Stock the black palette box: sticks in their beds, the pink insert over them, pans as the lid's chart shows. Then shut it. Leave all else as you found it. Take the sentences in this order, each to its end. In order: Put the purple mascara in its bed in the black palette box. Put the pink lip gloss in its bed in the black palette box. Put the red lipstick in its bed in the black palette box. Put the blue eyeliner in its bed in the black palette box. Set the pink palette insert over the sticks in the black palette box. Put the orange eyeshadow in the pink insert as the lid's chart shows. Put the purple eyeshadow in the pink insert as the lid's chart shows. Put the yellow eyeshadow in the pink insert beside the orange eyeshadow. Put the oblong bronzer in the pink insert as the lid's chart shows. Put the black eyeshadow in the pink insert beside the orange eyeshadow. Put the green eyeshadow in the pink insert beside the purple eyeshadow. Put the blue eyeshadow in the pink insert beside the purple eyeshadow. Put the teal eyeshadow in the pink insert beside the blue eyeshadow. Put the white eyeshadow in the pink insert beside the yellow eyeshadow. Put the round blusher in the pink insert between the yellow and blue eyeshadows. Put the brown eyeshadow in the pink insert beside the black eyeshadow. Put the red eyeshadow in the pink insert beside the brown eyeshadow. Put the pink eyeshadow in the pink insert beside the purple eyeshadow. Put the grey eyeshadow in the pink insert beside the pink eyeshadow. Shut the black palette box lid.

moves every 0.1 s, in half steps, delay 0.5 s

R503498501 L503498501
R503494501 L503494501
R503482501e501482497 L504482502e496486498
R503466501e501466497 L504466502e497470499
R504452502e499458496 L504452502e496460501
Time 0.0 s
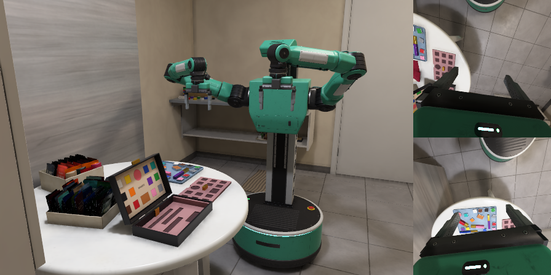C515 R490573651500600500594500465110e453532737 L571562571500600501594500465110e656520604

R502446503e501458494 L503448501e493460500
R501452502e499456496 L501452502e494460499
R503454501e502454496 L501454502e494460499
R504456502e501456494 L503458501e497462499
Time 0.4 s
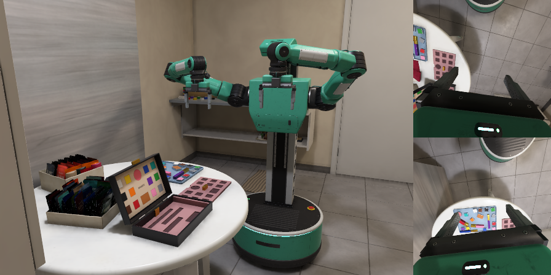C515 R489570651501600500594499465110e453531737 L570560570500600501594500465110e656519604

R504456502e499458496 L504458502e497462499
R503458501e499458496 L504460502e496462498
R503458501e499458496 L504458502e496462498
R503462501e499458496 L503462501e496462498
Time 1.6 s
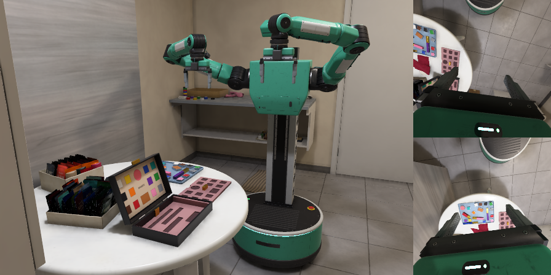C515 R490547651500600500594499465110e453506737 L571536571500600501594500465110e656494604

B508502485
B514503475
B519503466
B523504457
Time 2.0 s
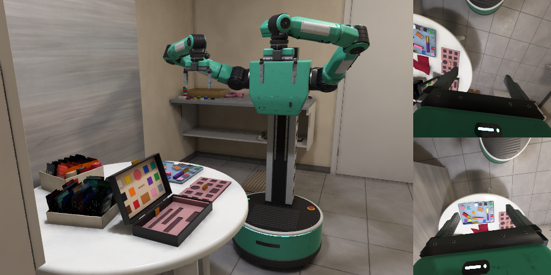C515 R490547651500600500594499465110e453506737 L570536570500600501594500465110e656494604

R501498502 B528505448
B532506440
B535506435
B538506430
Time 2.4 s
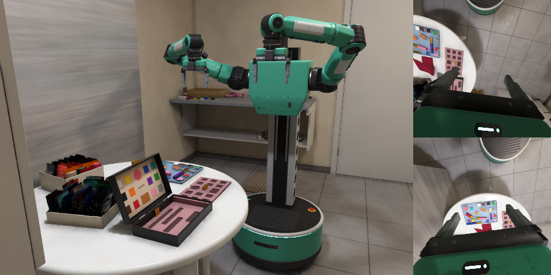C515 R485546654500600500591500460110e452506740 L561536569500600501591500459110e650494599

B541506425
B542506421
B543507420
B543507420
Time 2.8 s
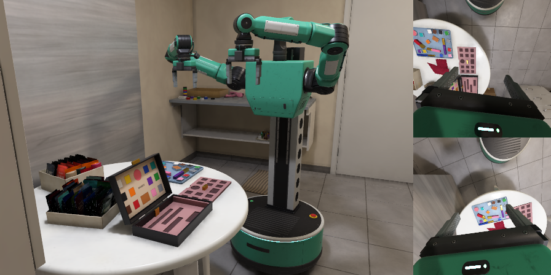C515 R471547663500600500584500445110e453506753 L532536566500600501584500445110e627494583

B543507421
B542506422
B540506427
B537506431
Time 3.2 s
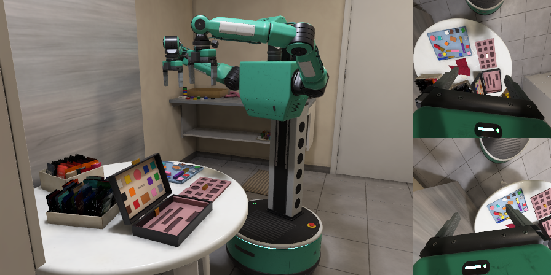C515 R454547679500600500569500427110e457506770 L492536571501600501569500427110e589494566

B533506438
B529505445
B526504452
B521504460
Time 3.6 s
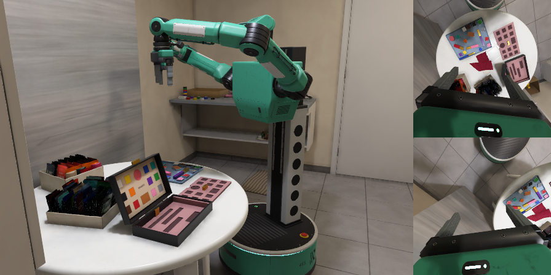C515 R442547700500600500550500413110e466506787 L453536586501600501550500413110e546494558

B516503470
B511502480
B506501490
hold
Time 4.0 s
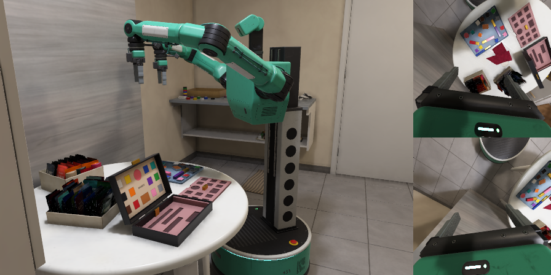C515 R436547717500600500533499406110e476506799 L426536603501600500533500406110e510494559

hold
hold
hold
L503502498500500500460
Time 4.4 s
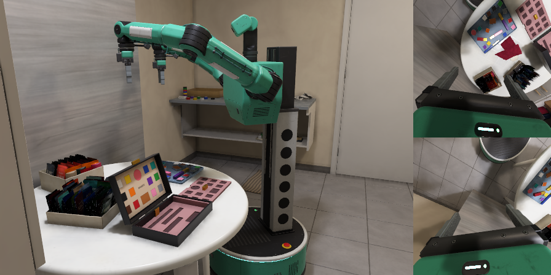C515 R434547725500600499525499403110e482506805 L414536613501600500525500403110e492494562

L514516495500500500460
L524534493500498500460
L538556488500490500460
L548576485501484502465
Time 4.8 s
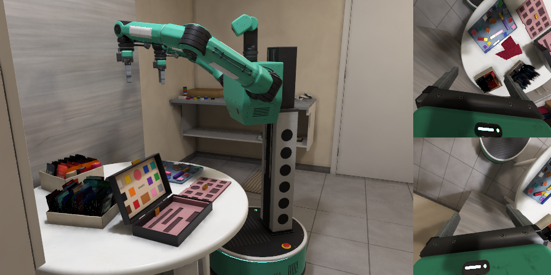C515 R434546725500600500525500403110e482506805 L415535613501600500525500403110e491494562

L552588484501478502500e522524451
L553590486500474500500
L555586484500472500500
L555588484502470499500
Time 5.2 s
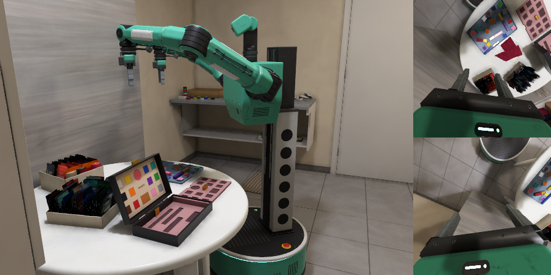C515 R434547725500600500525499403110e482506805 L418541612501600500526500404050e492495559

L555590484502470499500e517528464
L555590484500472500500e516524470
L556586486500472500500e516526470
L558588485500470500500e514530471
